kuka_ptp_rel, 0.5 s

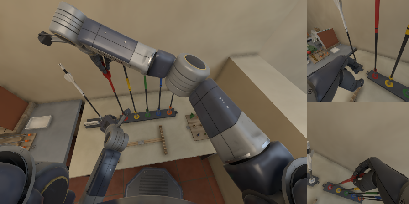R joints -30 96 -70 47 46 -94 65, 510 230 471, 0 0 -100, 100 8 0, 6, tips 15 35 124, 24 56 125, 6 58 125, -10 41 62, -22 39 56. L joints -1 -20 -19 125 -47 -74 90, 386 215 217, 45 -10 -89, -42 -90 -11, 22, tips 16 -28 125, 24 -66 125, 7 -65 126, -10 -40 66, -21 -39 60. Torso joints 638. Base. Camera 106 4 790, 59 2 -81, 4 -100 0

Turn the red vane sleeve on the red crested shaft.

R: PTP_REL {A1 -1.52, A2 0.33, A3 -0.30, A4 -2.24, A5 -0.76, A6 -0.91, A7 1.72}
R: GRIP(2.5)
L: GRIP(22.8)
